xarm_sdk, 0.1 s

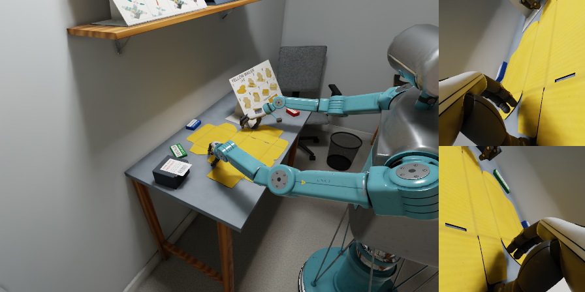R 717 -296 23, 38 -4 -92, 74 61 28, 50, tips 11 15 124, 21 81 126, 4 80 125. L 747 38 22, 43 2 -90, -61 74 -28, 50, tips 11 -15 124, 21 -81 126, 4 -80 125. Base. Camera 239 736 734, 44 -67 -60, -85 -52 -5
right.set_servo_cartesian([716.7, -296.0, 22.8, 163.2, 14.9, 125.1])
right.set_gripper_position(445)
right.move_thumb(11.1, 15.2, 123.9)
right.move_index(21.1, 80.5, 125.7)
right.move_middle(4.2, 80.4, 125.4)
left.set_servo_cartesian([747.3, 37.5, 22.2, -163.0, 19.6, -134.7])
left.set_gripper_position(445)
left.move_thumb(10.8, -15.2, 123.9)
left.move_index(21.0, -80.6, 125.6)
left.move_middle(4.2, -80.3, 125.4)
base.move(0.0, 0.0, 0.0)

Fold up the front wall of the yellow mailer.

right.set_servo_cartesian([709.0, -290.6, 17.8, 163.2, 14.3, 125.6])
right.set_gripper_position(465)
right.move_thumb(15.2, 12.3, 124.5)
right.move_index(21.1, 80.6, 125.6)
right.move_middle(4.1, 80.0, 125.4)
left.set_servo_cartesian([738.0, 38.5, 17.2, -163.1, 19.2, -134.7])
left.set_gripper_position(465)
left.move_thumb(16.8, -12.2, 124.9)
left.move_middle(4.2, -80.9, 125.4)
base.move(0.0, -0.1, 0.0)
